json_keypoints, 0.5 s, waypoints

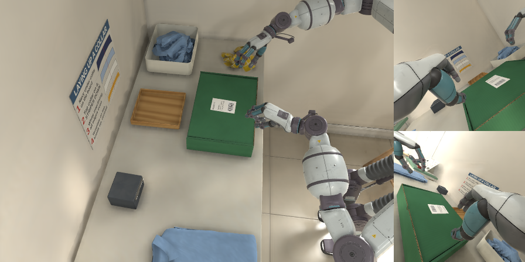R 714 -361 205, 38 36 -85, 61 59 52, 69, tips 21 13 153, 30 103 155, 6 103 154. L 669 -15 215, 64 -19 -75, -72 20 -66, 23, tips 21 -28 153, 22 -88 155, 9 -55 93. Base. Camera 787 871 1290, 8 -60 -80, -99 -13 0
{"right": {"points": [668.4, -404.0, 307.3, 686.3, -387.6, 181.5, 741.2, -334.4, 228.1], "thumb": [20.7, 13.1, 153.1], "index": [30.1, 102.8, 154.7], "middle": [5.7, 103.2, 154.4]}, "left": {"points": [592.1, 6.9, 304.6, 653.2, -11.0, 200.6, 684.2, -19.8, 229.3], "thumb": [21.3, -27.7, 153.2], "index": [22.2, -87.8, 154.7], "middle": [8.8, -54.7, 92.8]}, "base": [0.0, 0.0, 0.000]}

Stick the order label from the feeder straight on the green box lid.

{"done": true}
